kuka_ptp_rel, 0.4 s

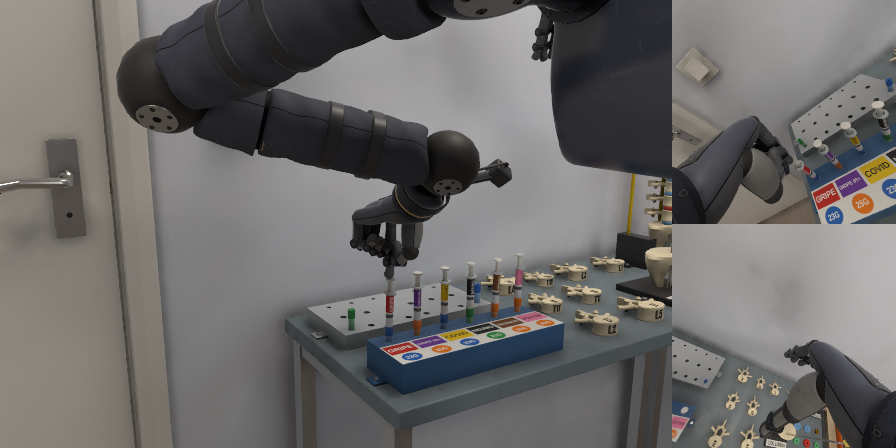R joints 91 50 -63 113 69 -96 57, 529 -206 438, 0 0 -100, 100 0 0, 96, tips 15 -12 123, 21 106 124, 4 106 125, -13 107 122, -28 104 102. L joints 68 44 -114 134 3 -95 113, 414 154 128, 23 4 -97, -96 -16 -23, 0, tips 21 -44 80, 17 -46 124, 6 -43 75, -10 -40 66, -22 -38 60. Torso joints 750. Camera -328 466 367, 93 -30 -21, -31 -95 -2

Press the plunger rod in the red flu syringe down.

R: PTP_REL {A1 -0.02, A2 -0.02, A3 -0.02, A4 0.03, A5 -0.04, A6 0.00, A7 0.05}
L: PTP_REL {A1 3.16, A2 1.03, A3 2.54, A4 3.26, A5 4.42, A6 -1.66, A7 -1.91}
L: SET_index({index_x 0.1, index_y -2.3, index_z 0.6})
